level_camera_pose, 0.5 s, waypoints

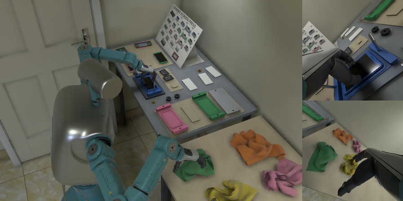R 133 1124 795, 0 100 0, 97 0 23, 96, tips 15 -12 123, 21 106 124, 4 106 125. L -46 1278 1565, 1 100 0, -92 1 -39, 40, tips 15 -21 124, 21 -74 125, 4 -77 125. Base. Camera 1318, -2 68 73, 100 2 0
R533781449500600500597500523096t500500500i500500500m500500500 L489820641501600500408501461040t500500500i500500500m500500500 B500500500

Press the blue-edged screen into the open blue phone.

L488824641500600500408500462051t500507501i500495501
